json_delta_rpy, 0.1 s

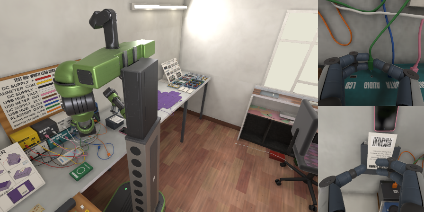R 317 -386 928, 0 0 -100, 11 99 0, 19, tips 0 -19 130, 12 18 130, -12 18 130. L 528 -115 834, 7 -3 -100, 37 93 0, 6, tips 0 12 127, 12 -11 129, -12 -11 130. Base. Camera -447 716 1757, 28 -82 -50, -94 -33 2

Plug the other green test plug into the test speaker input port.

{"right": {"grip": 0.16}, "left": {"position": {"x": 1.5, "y": 0.3, "z": 1.2}, "rotation": {"roll": -0.2, "pitch": -0.6, "yaw": 0.0}, "grip": 0.00}}
